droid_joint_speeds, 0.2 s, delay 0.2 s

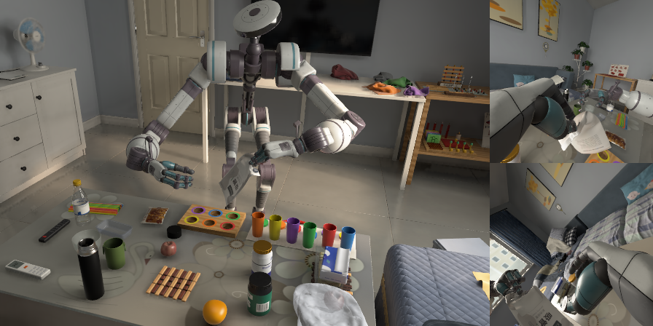R joints 54 39 -7 86 111 -52 13, 803 -291 304, 1 98 -19, 100 -1 0, 55, tips 22 19 153, 29 95 155, 6 95 154. L joints 92 34 -54 85 112 -51 -12, 801 -33 364, -32 -65 -68, -67 67 -32, 0, tips 19 -46 153, 26 -64 155, 8 -56 79. Torso joints 267. Camera 2145 -167 967, -91 7 -41, 6 100 3

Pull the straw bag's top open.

[0.01, -0.01, 0.02, -0.01, 0.02, -0.01, -0.01, 0.54, 0.000, 0.000, 0.000, 0.000, 0.000, 0.000, 0.000, 0.000, 0.000, -0.29, 0.12, 0.15, 0.13, 0.15, 0.35, 0.29, 1.00, 0.000, 0.000, 0.000, 0.000, 0.000, 0.000, 0.000, 0.000, 0.000, 0.000]
